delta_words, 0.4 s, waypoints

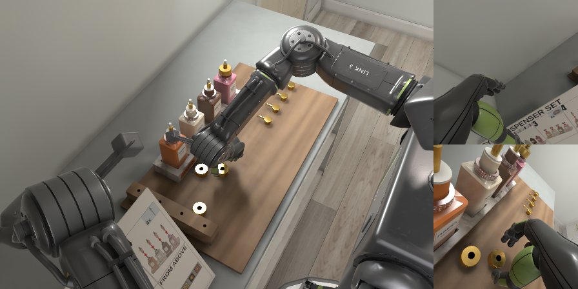R 6 865 629, 0 100 0, 39 0 92, 51, tips 15 14 124, 24 79 125, 6 79 125, -10 40 66, -21 39 60. L -216 509 243, 0 100 0, 86 0 -51, 96, tips 15 12 123, 21 -106 124, 4 -106 125, -13 -107 122, -28 -104 102. Base. Camera 920, -1 78 63, 100 1 0

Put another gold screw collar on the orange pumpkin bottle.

R right 1 down 24 tipaway 0 close 12t500510500i499495500m500496500r500500499l500500499 L right 0t500500500 B500500500
